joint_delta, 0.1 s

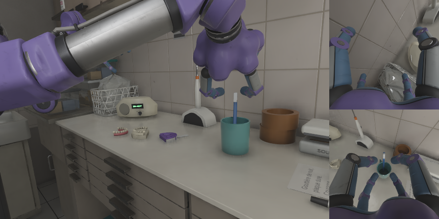R joints 39 40 68 111 -97 105, 758 -448 210, 56 62 -55, 29 -77 -57, 59, tips 0 -39 179, 39 0 178, 0 40 179, -40 0 179. L joints 24 0 136 46 -128 136, 616 258 331, 84 0 -54, 0 -100 0, 195, tips 0 110 179, 110 0 179, 0 -110 179, -110 0 179. Camera 421 -902 258, 32 93 -21, 94 -34 -6

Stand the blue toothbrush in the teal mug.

done
